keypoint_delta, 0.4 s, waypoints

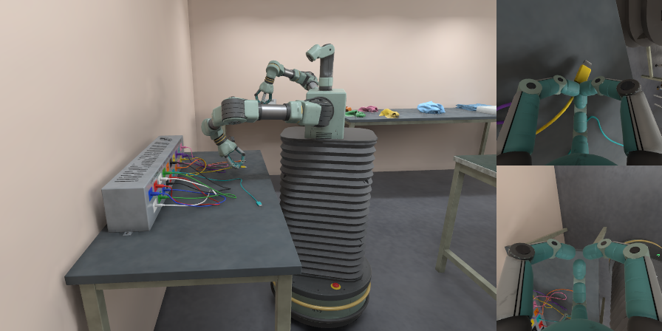R 78 219 1997, -31 93 21, 77 38 -52, 13, tips 0 -14 132, 12 7 132, -13 8 133. L -49 454 1436, 53 84 7, 84 -54 11, 0, tips 0 7 133, 7 -3 132, -5 -1 133. Base. Camera 487, 0 30 95, 100 2 0

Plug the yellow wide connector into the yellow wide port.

R500500500503502498496498502t500500500i500500500m500500500 L495494491510494502490507499t500507500i506496501m492493499 B500500500
